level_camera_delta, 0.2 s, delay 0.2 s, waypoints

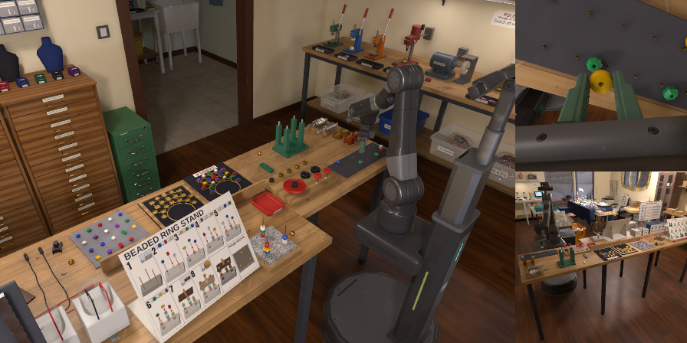R 530 977 1644, 0 100 1, 42 -1 91, 24. Base. Camera 1065, 1 56 83, 100 -1 0

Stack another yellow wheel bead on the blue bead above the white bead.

R400470360499500500496 B500500500
